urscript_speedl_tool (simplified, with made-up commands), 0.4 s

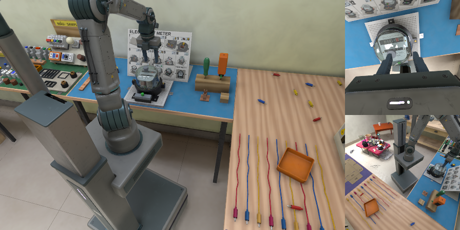R -146 611 996, 0 100 0, 95 0 -33, 50. Base. Camera 824, -4 72 69, 100 6 0

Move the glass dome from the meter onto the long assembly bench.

speedl(in_tool([-0.018, -0.067, 0.042, -0.01, 0.01, -0.27]), a=5)
rq_move(140)
set_base([0.000, 0.000, 0.000])
